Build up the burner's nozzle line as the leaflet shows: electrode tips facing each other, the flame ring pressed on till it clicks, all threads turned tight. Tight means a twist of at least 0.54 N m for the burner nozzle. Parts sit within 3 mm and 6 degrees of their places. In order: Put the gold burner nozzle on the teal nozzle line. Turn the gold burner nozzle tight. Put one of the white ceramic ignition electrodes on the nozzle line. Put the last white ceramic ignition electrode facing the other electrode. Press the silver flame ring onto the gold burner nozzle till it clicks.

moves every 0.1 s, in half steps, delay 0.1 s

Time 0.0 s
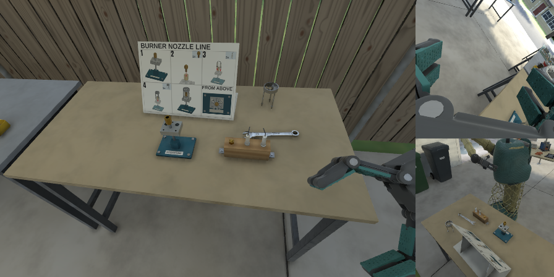C549 R535575275411535471457458580112e679503234

hold
B501500503
B503500511
B507500522
B510500532
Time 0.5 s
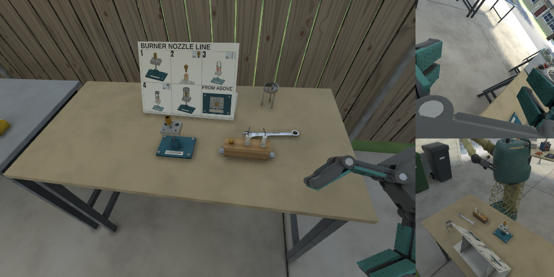C549 R532575275412535468454458578112e677503240

R498502503 B513500542
B516501551
R497500500 B518501559
B520501564
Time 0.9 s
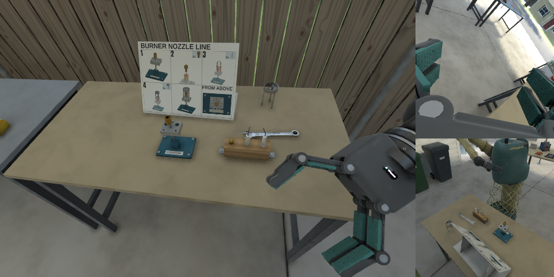C549 R518575277418535455443458570112e667503264

B522501570
B523502575
B524502577
B524502576
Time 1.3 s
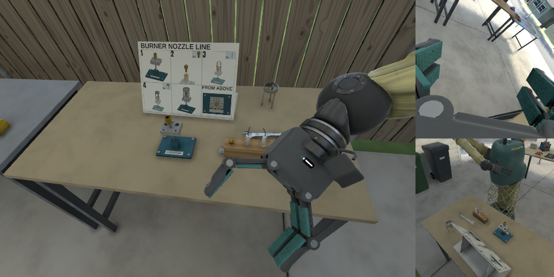C549 R497575276431535437428458556112e645503297

B524502576
B523502573
R498500499 B522502569
B521501564
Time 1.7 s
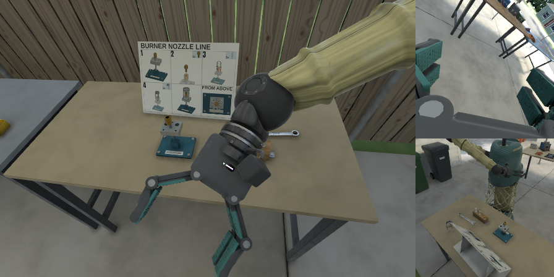C549 R477575270447535423417458538112e617503324

B518501557
B515501551
B513501542
B510501531
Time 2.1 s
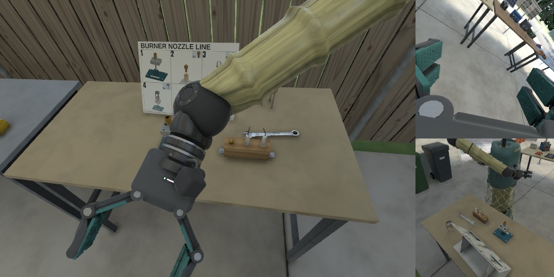C549 R464575263460535416413458524112e594503338

R502500501 B507500520
B503500510
R503498500
hold
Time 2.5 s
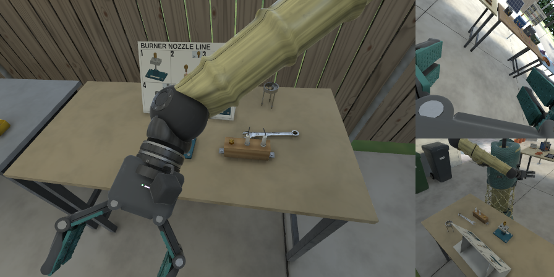C549 R462575261463535414412458521112e588503341

hold
hold
R505504514500500500460
R514508528503500502460
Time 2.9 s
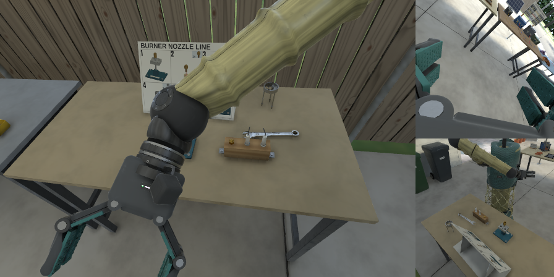C549 R462575263463535414412458521111e589504342

R525514551509496504460
R532522571518494506460
R537526584532488511464
R543528591543482516500
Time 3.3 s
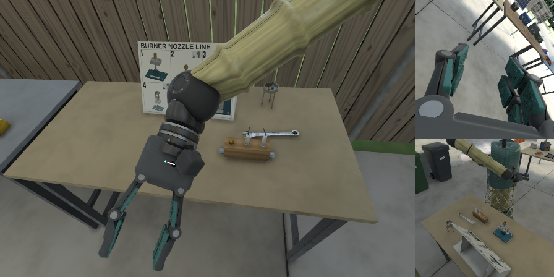C549 R469580277465545418414450510042e597501340

R542530595547480517500
R542530598548476515500
R543530596549472514500
R542530598549472511500
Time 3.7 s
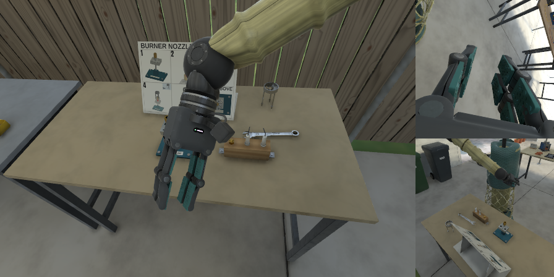C549 R480587302471570434424442472036e604494335

R544530599547470510500
R545530598547466507500
R544530599546464504500e509482484
R542528598545464503500
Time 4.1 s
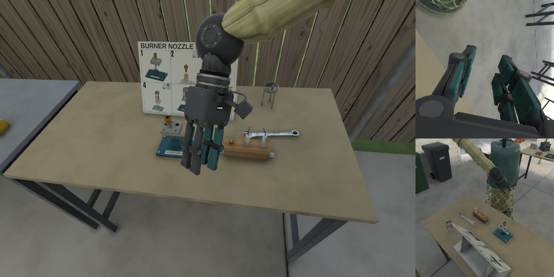C549 R489593321480585452436451440036e608491332

R542528598543462502500
R543528596543462499500
R544530599542462496500
R544530599542460494500
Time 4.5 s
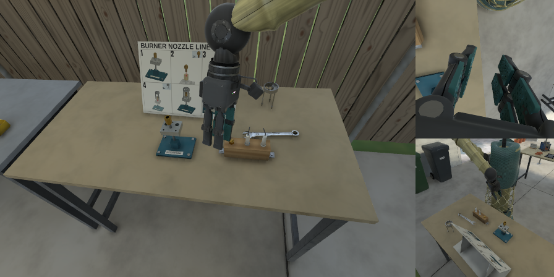C549 R499600343490597476458474413036e609488329

R543532596539460491500e489494495
R541538592533464489500e489502502
R533550576523476492500e486510509
R523556559514486495500e485516517
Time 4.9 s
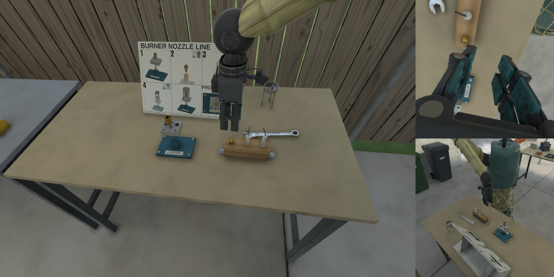C549 R508609362499600496481496402036e607490331

R516548539e488516516
R509536522e492512511
R502518507503500500500e494506505
Re497500500
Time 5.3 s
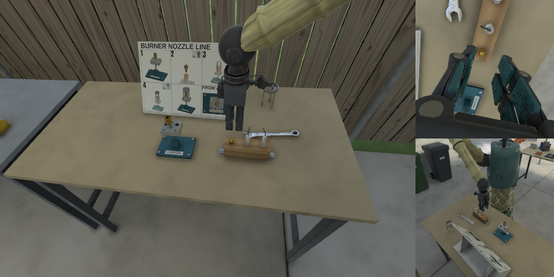C549 R511617368500600499484499401036e606493334

hold
R500500500
R500502500500500500493
R497514500
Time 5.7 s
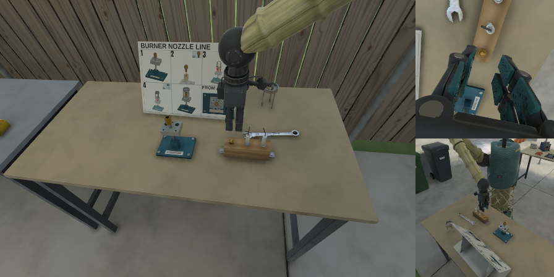C549 R511617368500600500484500401035e605493334

R493532502
R491556506
R489572505e467530525
R493572502e471532526
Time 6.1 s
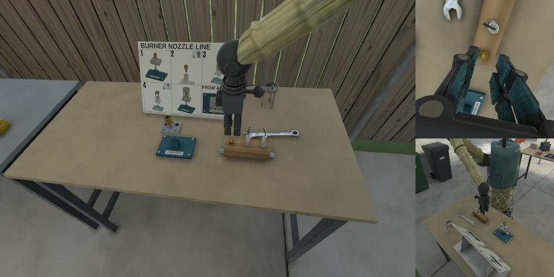C549 R509629369500600499484499401029e600498338

R496562502502500501500e476526519
R498546499e481520513
R501532498e488514509
R500514500
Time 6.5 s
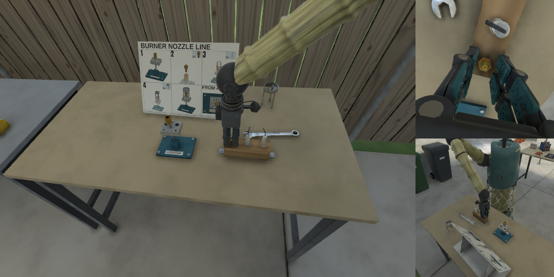C549 R508640369500600500484500401029e595502341

R500504500
hold
R500498500500500500471
R500498500
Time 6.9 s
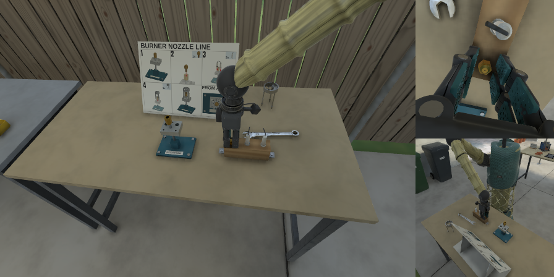C549 R508640369500600500484500401015e595503341

hold
hold
hold
hold
R498484499
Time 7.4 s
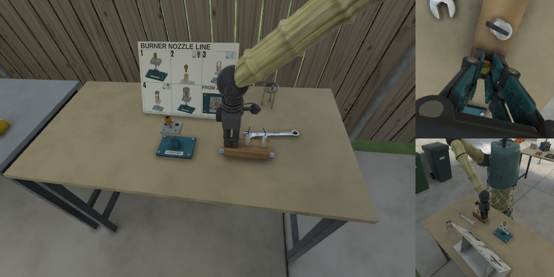C549 R509640369500600500484500401013e595503341

R498468499
R498446499500498500500
R494432501500490500500
R479428505500462500500e527496497
